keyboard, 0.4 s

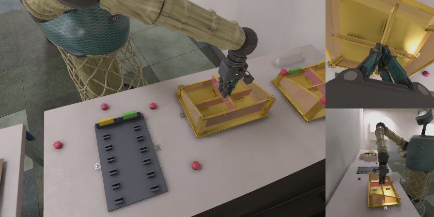R 240 636 537, -1 100 0, -95 -1 -31, 4. Base. Camera 736, -1 82 58, 100 1 0

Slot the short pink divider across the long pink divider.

> f25 x4
